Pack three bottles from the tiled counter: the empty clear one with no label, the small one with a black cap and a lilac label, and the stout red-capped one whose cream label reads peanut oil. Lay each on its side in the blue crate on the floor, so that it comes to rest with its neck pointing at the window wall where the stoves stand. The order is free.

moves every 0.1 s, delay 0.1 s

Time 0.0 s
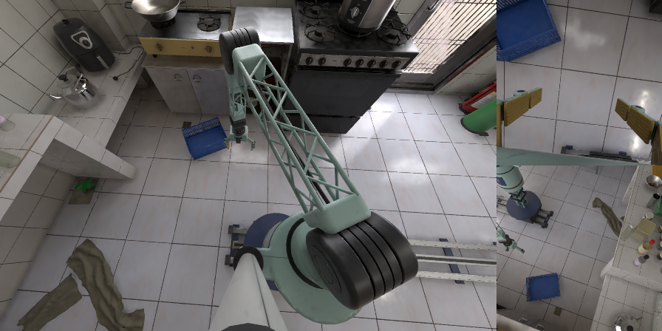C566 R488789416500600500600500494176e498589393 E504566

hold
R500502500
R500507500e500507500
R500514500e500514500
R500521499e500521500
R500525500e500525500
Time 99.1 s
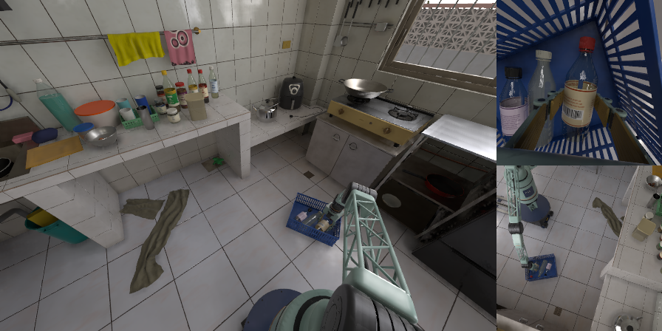C544 R671849423492600495559500419077e639670369 E496544

hold
hold
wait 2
R500500500500500500510
hold
R501499500500500500504
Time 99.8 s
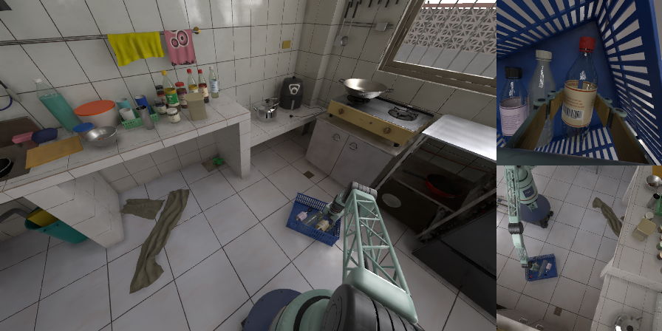C544 R670849422492600495559500419077e639669369 E496544

hold
hold
hold
R499500500500500500507
hold
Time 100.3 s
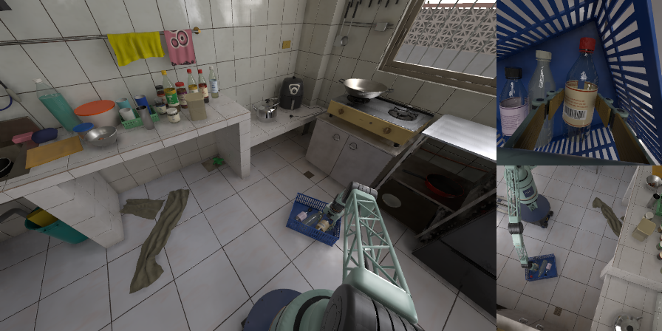C544 R671848422492600495559500419081e639669369 E496544

R500500500
hold
hold
R500495500
R501489501
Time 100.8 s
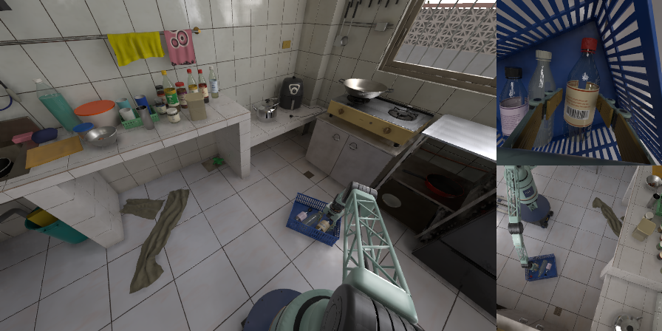C544 R671848422492600495559500419088e639669369 E496544

R502481502
R501476501
R501466501
R501457500
R501449500
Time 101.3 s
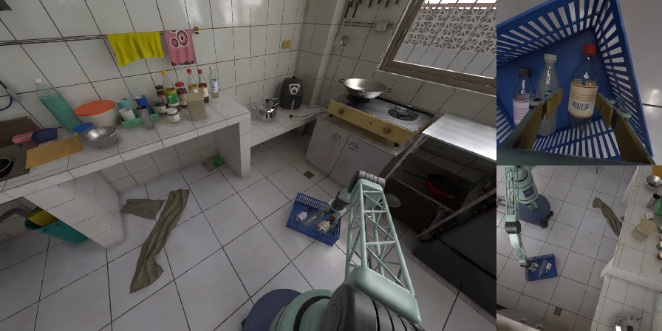C544 R671836423493600496559501419088e642654374 E496544

R500445500
R500443500
R500444500
R500450500
R500458501
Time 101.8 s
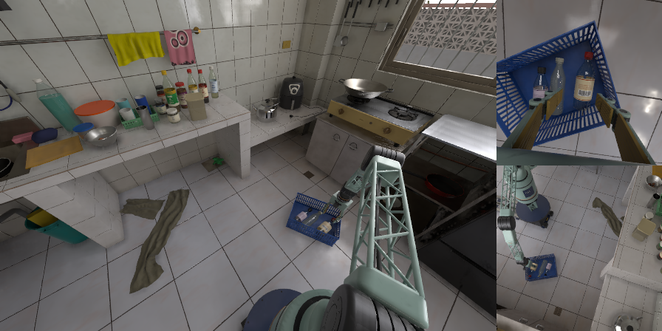C544 R671805423494600497559501419088e647616380 E496544

R500474500
hold
hold
hold
R495501498500504500467
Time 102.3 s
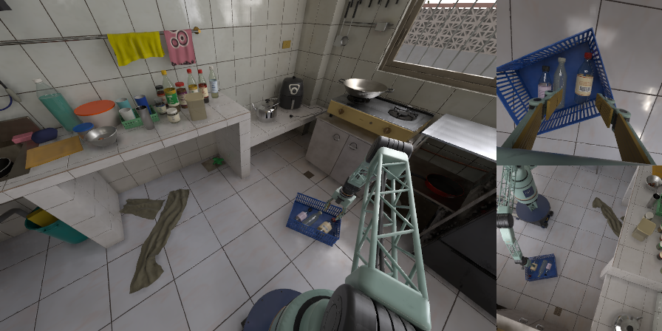C544 R671798423492600495559500419088e647610380 E496544

R488502495500509499500
R482502491500515497500
R477503489500520497500
R472504485500524496500
R468505483500526496500
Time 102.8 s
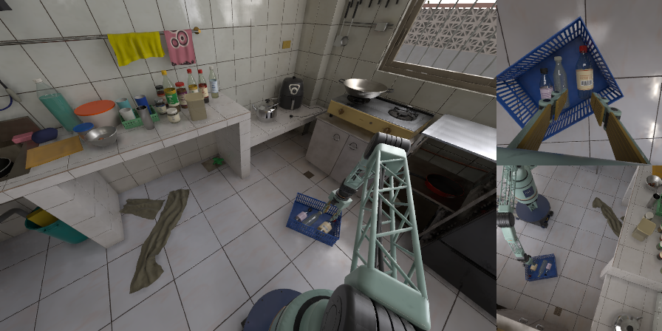C544 R663800419495600497537499407057e644607382 E496544

R466505483501528497500
R467505483502528497500
R467504483502528498500
R467504483503527499500
R471505484503525499500
